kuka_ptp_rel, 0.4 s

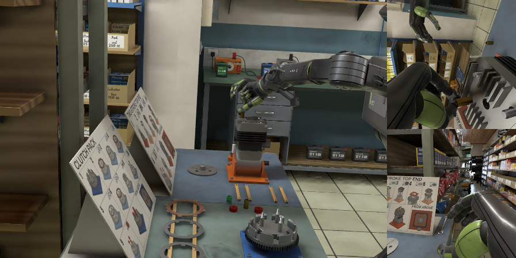R joints 59 84 -72 108 -165 0 -74, 539 -321 215, 48 62 -62, 86 -17 49, 47, tips 15 16 124, 21 78 126, 4 78 126, -13 78 122, -28 80 109. L joints 107 25 -109 96 84 -25 -32, 565 -44 225, 67 -10 -74, 14 99 -1, 0, tips 11 -39 120, 20 -50 125, 6 -45 64, -10 -43 57, -22 -41 51. Torso joints 462. Base. Camera 734 1590 611, 0 -96 -27, -100 -1 5

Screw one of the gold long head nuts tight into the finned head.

R: PTP_REL {A1 0.06, A2 -0.05, A3 -0.10, A4 -0.17, A5 0.01, A6 -0.13, A7 0.00}
R: GRIP(46.8)
L: PTP_REL {A1 -0.05, A2 -0.37, A3 0.20, A4 -0.64, A5 0.73, A6 -0.18, A7 -0.70}
L: SET_thumb({thumb_x 0.8, thumb_y -0.5, thumb_z 1.0})
L: SET_index({index_x -1.1, index_y 1.1, index_z -1.2})
L: SET_middle({middle_x 0.0, middle_y 0.8, middle_z 1.0})
L: SET_ring({ring_x 0.1, ring_y 0.6, ring_z 1.1})
L: SET_little({little_x 0.2, little_y 0.7, little_z 1.2})
